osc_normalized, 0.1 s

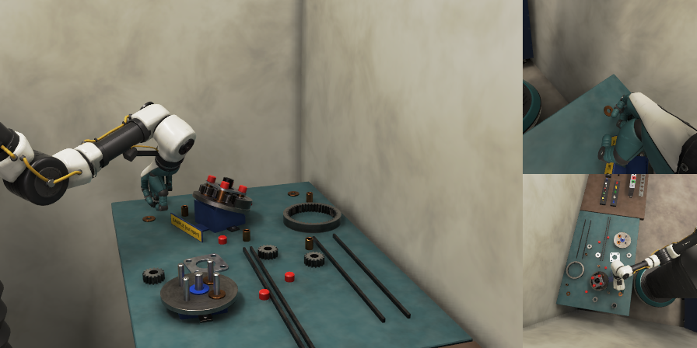R 520 -130 902, -3 -3 -100, 26 96 -4, 21, tips 16 22 107, 17 72 108, 6 43 74, -10 40 66, -22 39 59. Base. Camera -375 -1302 1491, 69 64 -33, 68 -74 -1

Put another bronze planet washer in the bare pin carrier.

[0.034, 0.078, -0.026, -0.004, -0.004, 0.000, 0.56, 0.000, 0.000, 0.000, 0.000, 0.000, 0.000, 0.000, 0.000, 0.000, 0.000, 0.000, 0.000, 0.000, 0.000, 0.000, 0.000, 0.000, 0.000]
